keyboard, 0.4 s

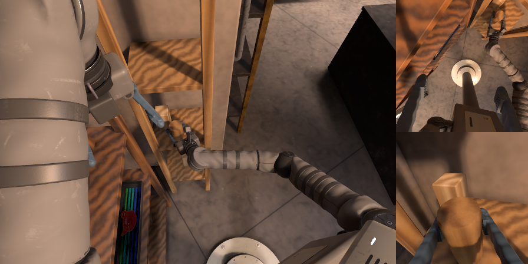R -141 948 570, -47 37 80, 86 0 50, 60. L -149 369 205, 0 100 0, 83 0 55, 124. Camera 1838, -3 86 50, 100 4 0

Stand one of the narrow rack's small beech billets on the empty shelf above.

R> d5 r36 s16 x10
